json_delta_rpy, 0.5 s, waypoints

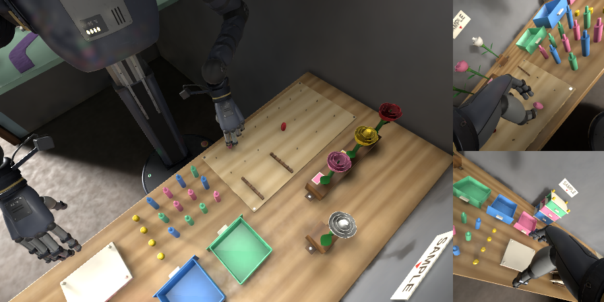R 430 -310 214, 0 0 -100, 100 0 0, 96, tips 15 -12 123, 21 106 124, 4 106 125, -13 107 122, -28 104 102. L 349 166 65, 0 0 -100, -98 20 0, 28, tips 15 -25 125, 24 -68 125, 7 -68 126, -10 -40 66, -22 -39 60. Base. Camera 772 -32 742, -48 21 -85, 54 84 -10

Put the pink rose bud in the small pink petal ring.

{"right": {"position": {"x": 0.0, "y": 0.1, "z": 0.1}}, "left": {"position": {"x": -0.5, "y": 0.5, "z": -30.8}, "thumb": {"thumb_x": 0.1, "thumb_y": 0.1, "thumb_z": 0.0}, "index": {"index_x": 0.0, "index_y": -0.1, "index_z": 0.0}, "middle": {"middle_x": 0.0, "middle_y": -0.1, "middle_z": 0.0}, "ring": {"ring_x": -0.1, "ring_y": 0.0, "ring_z": -0.5}, "little": {"little_x": 0.2, "little_y": 0.0, "little_z": 0.1}}}
